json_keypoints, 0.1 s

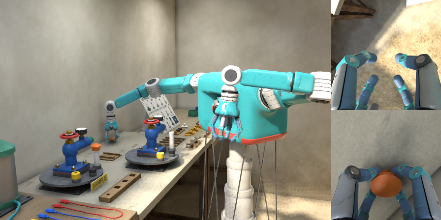R 421 -684 14, 0 0 -100, 43 -90 0, 29, tips 0 -20 121, 20 0 121, 0 22 121, -22 0 121. L 386 379 276, 14 0 -99, -81 -58 -12, 44, tips 0 29 123, 28 0 123, 0 -28 123, -28 0 123. Base. Camera 1131 1346 605, -46 -87 -19, -88 47 -2
{"right": {"points": [421.2, -684.7, 133.7, 410.5, -662.2, 13.8, 431.7, -706.2, 13.6], "thumb": [0.0, -20.4, 121.3], "index": [20.3, 0.0, 121.0], "middle": [0.0, 21.8, 121.5], "ring": [-21.5, 0.0, 121.2]}, "left": {"points": [369.5, 379.0, 394.6, 360.8, 360.7, 272.1, 412.1, 397.5, 279.5], "thumb": [0.0, 28.5, 123.2], "index": [28.5, 0.0, 123.2], "middle": [0.0, -28.4, 123.4], "ring": [-28.4, 0.0, 122.8]}, "base": [0.0, 0.0, 0.000]}

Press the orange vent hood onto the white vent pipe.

{"right": {"points": [421.4, -684.3, 141.1, 414.0, -668.6, 21.2, 428.6, -699.0, 21.0], "thumb": [0.0, 2.2, 108.1], "index": [-12.1, 0.0, 98.9], "middle": [0.0, -11.6, 99.3], "ring": [11.2, 0.0, 99.1]}, "left": {"points": [369.5, 379.0, 394.6, 361.0, 360.9, 272.1, 412.0, 397.4, 279.5], "thumb": [0.0, 28.6, 123.1], "index": [28.1, 0.0, 123.3], "middle": [0.0, -28.3, 123.5], "ring": [-28.5, 0.0, 122.7]}, "base": [0.2, 0.0, 0.000]}
